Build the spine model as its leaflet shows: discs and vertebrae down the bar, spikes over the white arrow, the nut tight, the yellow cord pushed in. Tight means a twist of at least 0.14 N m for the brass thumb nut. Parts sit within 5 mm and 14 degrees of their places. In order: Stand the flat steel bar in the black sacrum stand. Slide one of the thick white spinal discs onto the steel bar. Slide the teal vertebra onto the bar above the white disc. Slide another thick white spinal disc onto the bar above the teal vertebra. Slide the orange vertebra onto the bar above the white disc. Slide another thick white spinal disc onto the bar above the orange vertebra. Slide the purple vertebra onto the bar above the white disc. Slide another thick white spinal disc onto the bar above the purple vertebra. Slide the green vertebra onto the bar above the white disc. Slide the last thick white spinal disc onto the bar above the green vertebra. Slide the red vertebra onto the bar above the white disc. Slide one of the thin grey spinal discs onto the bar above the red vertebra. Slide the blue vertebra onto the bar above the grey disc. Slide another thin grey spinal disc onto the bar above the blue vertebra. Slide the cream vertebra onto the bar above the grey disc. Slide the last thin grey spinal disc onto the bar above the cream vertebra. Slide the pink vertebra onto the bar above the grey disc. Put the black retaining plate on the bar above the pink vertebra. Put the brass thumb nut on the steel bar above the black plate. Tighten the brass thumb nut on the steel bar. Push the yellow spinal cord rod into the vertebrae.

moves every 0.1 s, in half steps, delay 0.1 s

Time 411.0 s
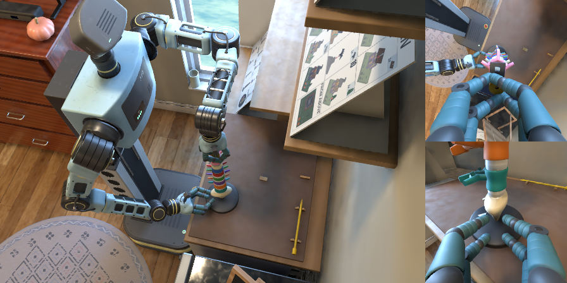C560 R465863392587537532535500406020t518482631i519518631m481518631r481482631e362790372 L478779397500600500598500518000t520495626i519488633m481504625r481511632e491732471

Lt499511503i500509494m500492502r500491494
Rm500504500r500496500 Lt499522505i500494498m500478506r500506498
Rm500504501 Lt499522505i500492499m500477506r500507499
Rm500504501 Lt499521505i500493500
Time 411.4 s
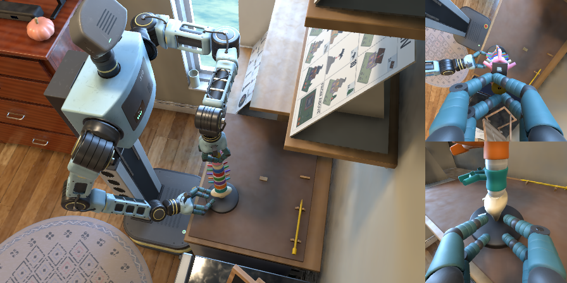C560 R466863392587537532535500406023t518480631i519520631m481519630r481481630e362790372 L478779397500600500598500518009t520511630i519486631m481491629r481515631e491732472

Rm500504501 Lt499512501m500489502r500505500
Rr500497501 Lt499503500m500496501r500502500
R496500501m500505501 L499496502
R491482498 L499478502t500498500
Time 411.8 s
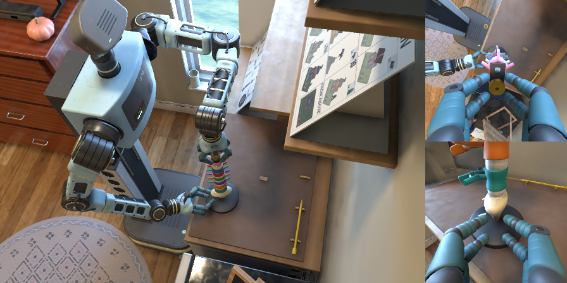C560 R465863392587537532535500406023t518480631i519520631m481520631r481479631e362790372 L478779397500600500598500518023t519521631i519482631m481481631r481519631e491732472

R480462495m500504501r500498501 L498456507
R455450485497496497500m500500501r500501500 L498440533
R432452476490492492500m500498500r500502500 L497440567
R441462478478480481500m500497500 L496458604
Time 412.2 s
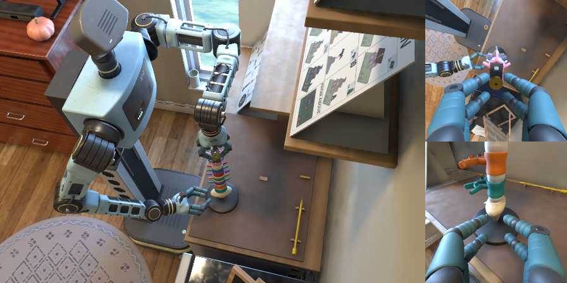C560 R459856389587537533537497407023t518480631i519520631m481522632r481478631e354784369 L478770401500600500598500518021t519520631i519482631m481481631r481519631e492728476

R465472486468468471500 L498478629e516490618
R488478493460460467500e504498483 L502494642e508480634
R496480493458458465500e510502477 L502498642e495482640
R497480488457458464500e514500474 L498498637e485492634
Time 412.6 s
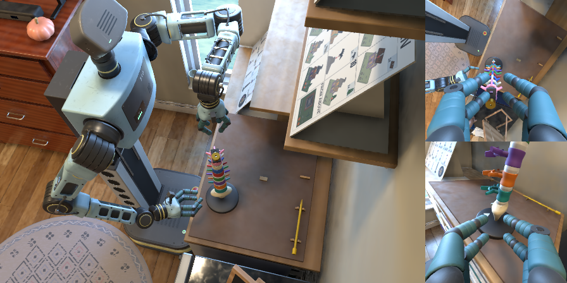C560 R455851387584530544553470420024t518480631i519520631m481520631r481479631e352782366 L479768424501600499598499518021t519519631i519482631m481481631r481519631e494726498

R497482488457460464500e515504471 L495500625e476504624
R498482486458458465500 L495498600
R502482485458458465500 L496500571
R506484482458458465500 L498500540
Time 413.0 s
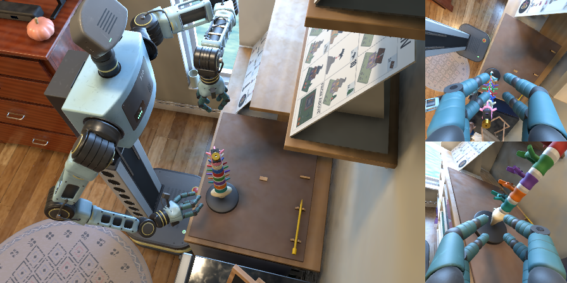C560 R454848385577526558560440447024t518480631i519520631m481520631r481480631e355783360 L478767443501600499598500518021t519519631i519482631m481481631r481519631e490727517

R510486481458460465500
R513486480458460465500
R515484479456460466500
R519484478456460466500
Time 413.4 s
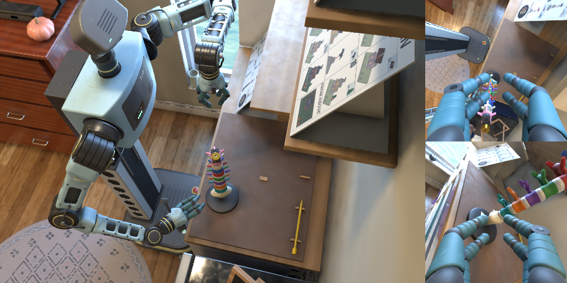C560 R457845382567528569554418481024t518480631i519520631m481520631r481480631e360784354 L479767445500600500598500518021t519519631i519482631m481481631r481519631e489727519

R523484477456462466500 L497500503
R527484476456462466500
R530484474456462466500
R534484473456460466500
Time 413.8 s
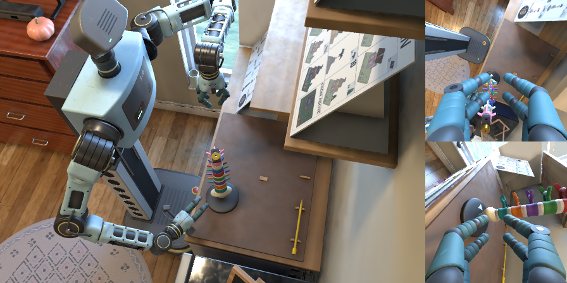C560 R461843378556534575535408516024t518480631i519520631m481520631r481480631e366784347 L478767445500600500598500518021t519519631i519482631m481481631r481519631e489727519

R536484472456460466500e547496457
R540482471456460466500e549494456
R542482470456462466500
R547482467455462468500
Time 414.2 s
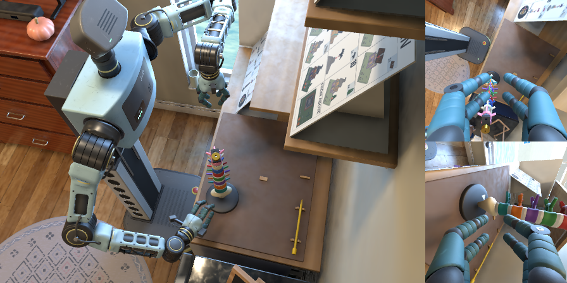C560 R468840373545545577507412547024t518480631i519520631m481520631r481480631e374783340 L478768445500600500598500518021t519519631i519482631m481481631r481519631e489727519

R551480466451462471500
R555478465449462472500
R557478465450462474500
R561478464450462474500
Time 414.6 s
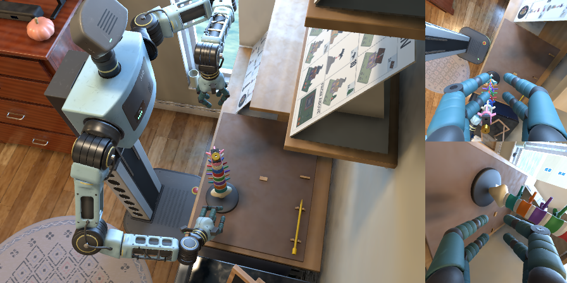C560 R478837366537560571479431569024t518480631i519520631m481520631r481480631e384782334 L478768445500600500598500518021t519519631i519482631m481481631r481519631e489727519

R565476463450462474500
R569474463450462474500
R573474462450462474500
R577474461450462474500
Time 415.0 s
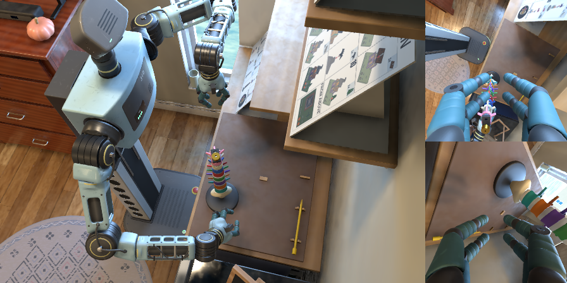C560 R490834359532574559452459578024t518480631i519520631m481520631r481480631e397780330 L478768445500600500598500518021t519519631i519482631m481481631r481519631e489727519

R581472460448462476500
R587468461445464481500
R593466459443466486500
R597464460439468489500
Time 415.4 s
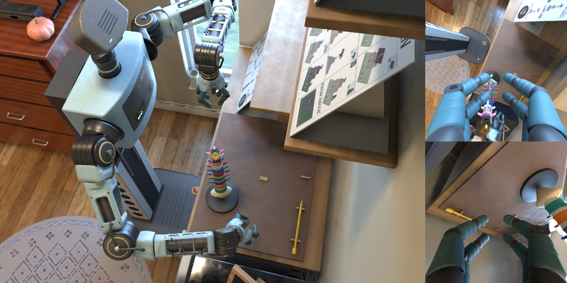C560 R505829351530587540431491571024t518480631i519520631m481520631r481480631e412777330 L478767445500600500598500518021t519519631i519482631m481481631r481519631e489727519

R601464459437468489500
R603464459437468489500
R605464460439470489500
R601466461442472490500
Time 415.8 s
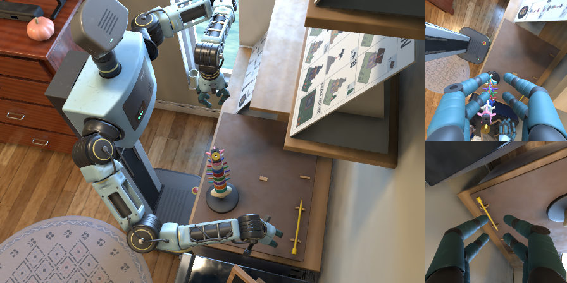C560 R524824343530595512418519554024t518480631i519520631m481520631r481480631e431770334 L478768445500600500598500518021t519519631i519482631m481481631r481519631e489727519

R593468468446474489500
R572474475456478491500
R551480483469484494500
R527490491483492496500
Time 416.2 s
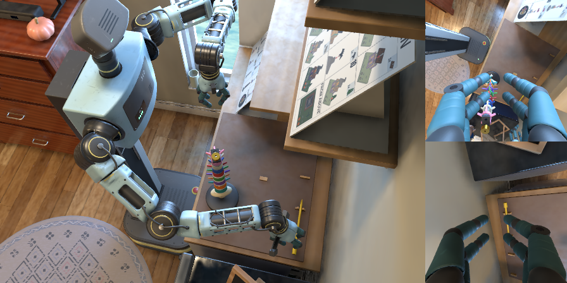C560 R539819337534594491413535534024t518480631i519520631m481520631r481480631e443764340 L479768445500600500598500518021t519519631i519482631m481481631r481519631e489727519

hold
hold
R497500503499500498500
hold
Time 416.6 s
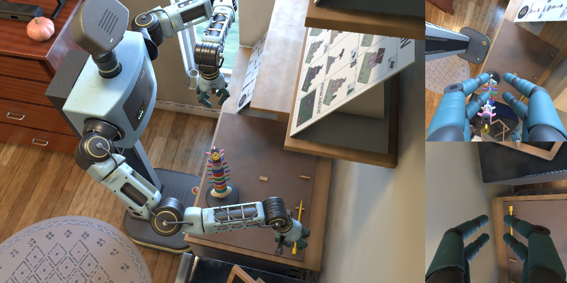C560 R540819336535593488413537531024t518480631i519520631m481520631r481480631e444763341 L478768445500600500598500518021t519519631i519482631m481481631r481519631e489727519

hold
hold
R498504501e505504505 L498506501e500506500
R498516501e505516505 L498516501e500518500
R498530501e505530505 L498532501e500532500
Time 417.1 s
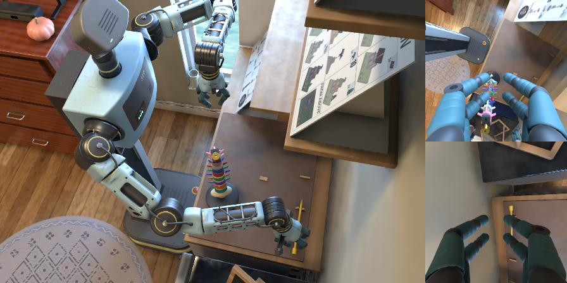C560 R540819336535593488413537531024t518480631i519520631m481520631r481480631e444765341 L478768445500600500598500518021t519519631i519482631m481481631r481519631e489728519

R498544501e505542505 L498544501e500544500
R498556501e503548505 L498556501e500554500
R497558503e503550505 L496558501e500556500
R497552503e503548505 L496554501e500552500
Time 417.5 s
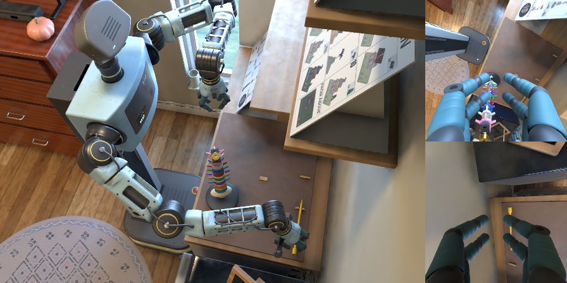C560 R540828336535593488413537531024t518480631i519520631m481520631r481480631e444773342 L479777445500600500598500518021t519519631i519482631m481481631r481519631e489736519

R496544501e503546503 L496546501e500548500
R496544501e505546503 L498546501e500548500
R496544501e505546503 L498544501e500548500
R498546501e505546505 L498548501e500548500
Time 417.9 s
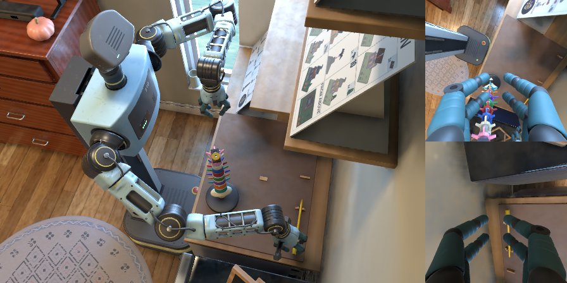C560 R540837336535593488413537531024t518480631i519520631m481520631r481480631e444781342 L478786445500600500598500518021t519519631i519482631m481481631r481519631e489745519

R498544501e505546503 L498546501e500546500
R498546501e505546503 L499546502e500548500
R498546501e505546503 L499546502e500550500
R498548501e503548503 L498548501e500552500
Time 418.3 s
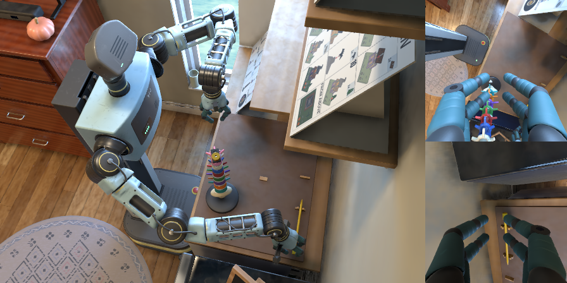C560 R540845336535593488413537531024t518480631i519520631m481520631r481480631e444790342 L478794445500600500598500518021t519519631i519482631m481481631r481519631e489753520

R496548501e503550503 L498550501e500552500
R496546501e503548503 L498548501e500550500
R498544501e503546503 L496546501e500548500
R498542501e505546503 L496542501e500546500
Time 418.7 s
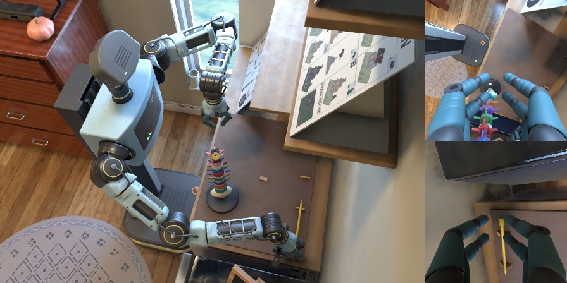C560 R540854336535593488413537531024t518480631i519520631m481520631r481480631e444799342 L479803445500600500598500518021t519519631i519482631m481481631r481519631e489762520

R498534501e504544499 L498536501e499544498
R498522501e504532499 L498522501e499530498
L498510501
hold
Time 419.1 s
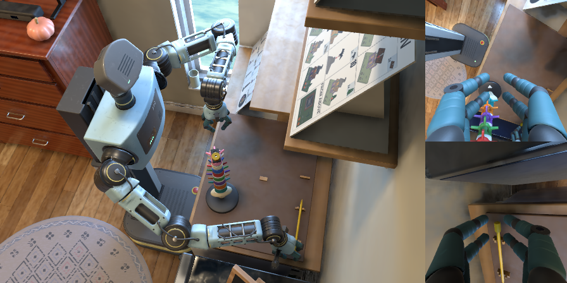C560 R540860336535593488413537531024t518480631i519520631m481520631r481480631e444805341 L478809445500600500598500518021t519519631i519482631m481481631r481519631e489768519

hold
R501516502498500501500
R506530500
R510538499
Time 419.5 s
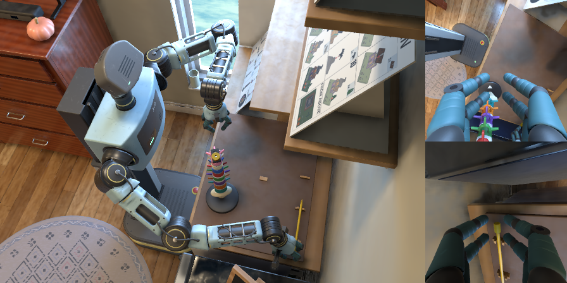C560 R541861336535593488413537531024t518480631i519520631m481520631r481480631e445805343 L478809445500600500598500518021t519519631i519482631m481481631r481519631e489768519

R510534497
R506526498
R504518499
hold
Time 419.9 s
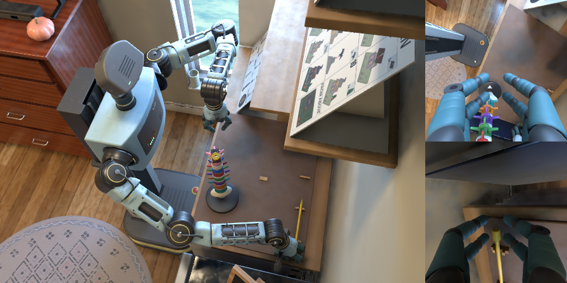C560 R543867336535593487412537531024t518480631i519520631m481520631r481480631e447805346 L478809445500600500598500518021t519519631i519482631m481481631r481519631e489768519

hold
R498500501
hold
hold
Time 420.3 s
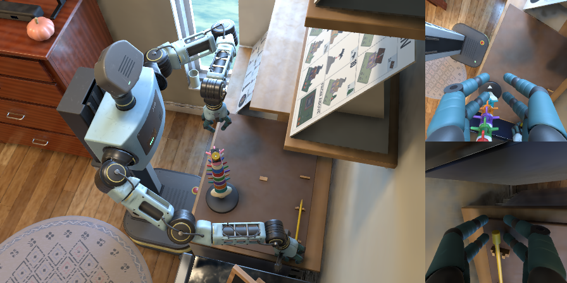C560 R543868336535593487413537531024t518480631i519520631m481520631r481480631e448805347 L478809445500600500598500518021t519519631i519482631m481481631r481519631e489768519

Rt500505500i500496501m500494500r500506500
hold
Rt500505500i500496500
Rt500505500i500494500m500494500r500506500
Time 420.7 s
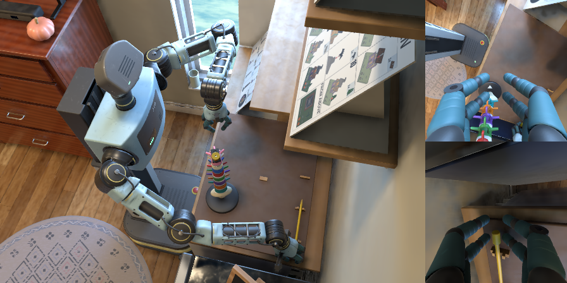C560 R543868336535593487413537531017t518484631i519517631m481516631r481484631e448805347 L478809445500600500598500518021t519519631i519482631m481481631r481519631e489768519

Rt500505500i500494500m500494500r500506500
Rt500505500m500499500r500501500
Rt500505500i500494500
Rt500505500i500494500
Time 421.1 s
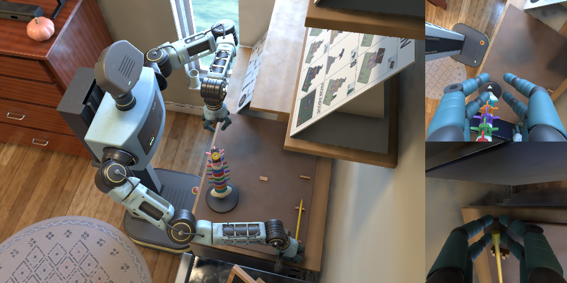C560 R543868336535593487413537531006t518489631i519511631m481514632r481485632e448805347 L478809445500600500598500518021t519519631i519482631m481481631r481519631e489768519

Rt500505500i500494500m500499499r500501499
Rt500501499i500497498m500495498r500505498
Rt500505497i500492495m500487495r500512495
Rt500510494i500484490m500480491r500520491
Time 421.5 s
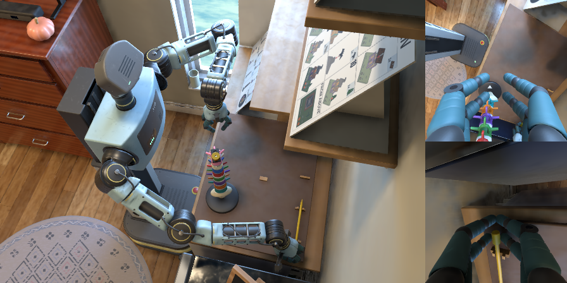C560 R543868336535593487413537531000t518493631i519507631m481514632r481486631e448805347 L478809445500600500598500518021t519519631i519482631m481481631r481519631e489768519

Rt500513493i500480488m500475488r500524488
R496490501i500481489m500476488
R496478501
R496452501
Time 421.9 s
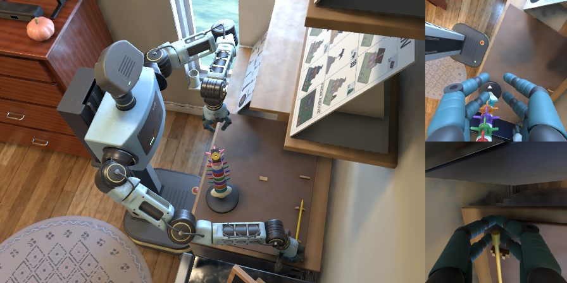C560 R543868336535593487413537531000t518495630i519505630m481512631r481487631e447805346 L478809445500600500598500518021t519519631i519482631m481481631r481519631e489768519

R494430502502502499500
R478420510511514501500
R459420517521528501500
R441426526532540502500
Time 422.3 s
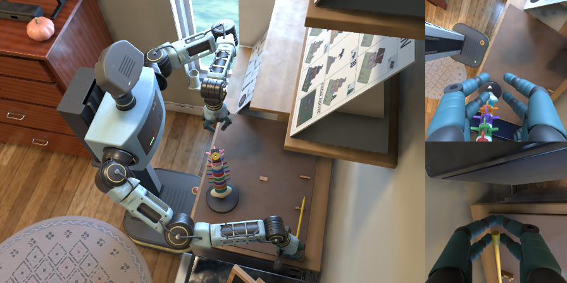C560 R541856337535593489414536536000t518495630i519505630m481512631r481487631e444804340 L478809445500600500598500518021t519519631i519482631m481481631r481519631e489768519

R431430530540548502500
R424432534544554503500
R422432535544556503500
R423432537545556505500
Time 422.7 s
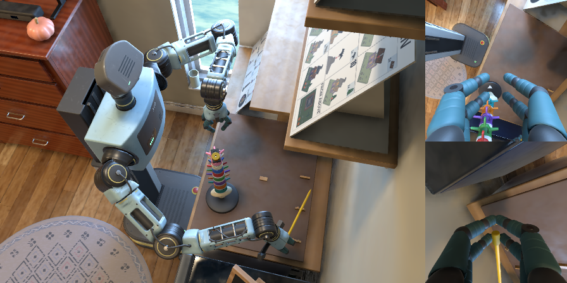C560 R529844342533594500430524567000t518495630i519505630m481512631r481487631e435807333 L478809445500600500598500518021t519519631i519482631m481481631r481519631e489768519

R425432538545554505500
R430434541547554504500
R434434542547554504500
R441434544547554504500
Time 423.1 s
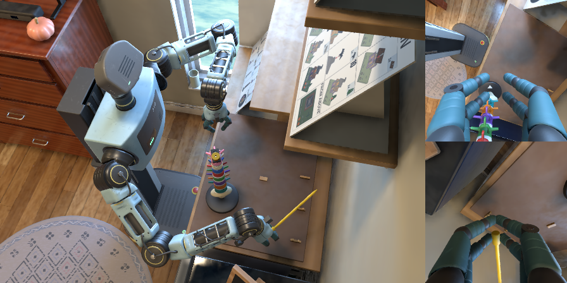C560 R516832349535593514457502590000t518495630i519505630m481512631r481487631e426810329 L478809445500600500598500518021t519519631i519482631m481481631r481519631e489768519

R448432547547554506500
R456422555550544510500
R463410563554532515500e511492501
R475398573559518520500e528470495
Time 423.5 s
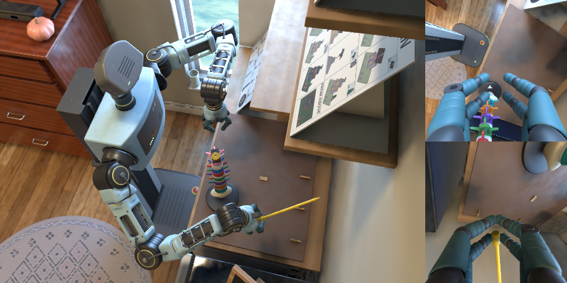C560 R508819358538588529486474596000t518495630i519505630m481512631r481487631e424812330 L478809445500600500598500518021t519519631i519482631m481481631r481519631e489768519

R487390578564510523500e541462498
R501388582568504524500e550460503
R510388586569502526500e559470520
R516388587565500528500e569472536
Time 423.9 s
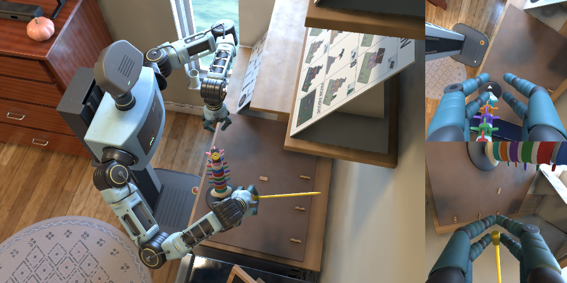C560 R506800373530576558498439580000t518495630i519505630m481512631r481487631e432805330 L478809445500600500598500518021t519519631i519482631m481481631r481519631e489768519

R518388586560498534500
R519388582554494542500
R519390580548490549500
R515390575543486553500e573430551
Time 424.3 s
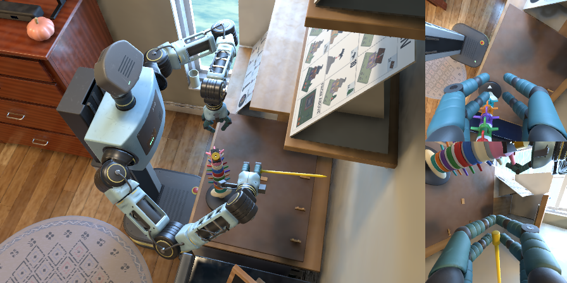C560 R509780388514556582514417554000t518495630i519505630m481512631r481487631e446798339 L478809445500600500598500518021t519519631i519482631m481481631r481519631e489768519

R510392570541486555500e560430546
R497390559541486555500
R480392549539488556500
R466402536530494558500
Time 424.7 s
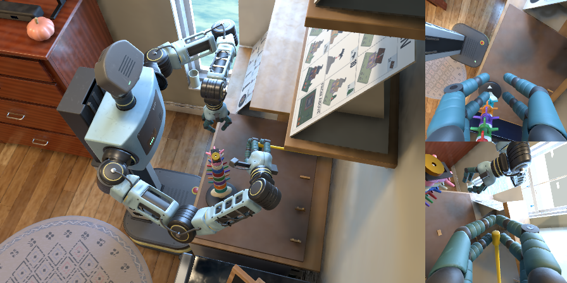C560 R510760400490534593539415535000t518495630i519505630m481512631r481487631e455787347 L479809445500600500598500518021t519519631i519482631m481481631r481519631e489768519

R459412523517502564500
R452420515509506568500
R444422508506506569500
R436422502506506571500
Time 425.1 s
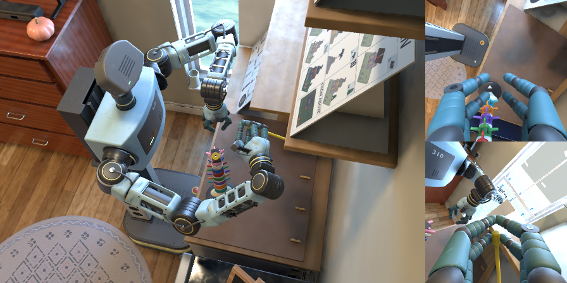C560 R503744404481519596570434527000t518495630i519505630m481512631r481487631e456785348 L478809445500600500598500518021t519519631i519482631m481481631r481519631e489768519

R429422498506506571500
R424424495504504571500
R422426493506504569500
R423430491505504567500
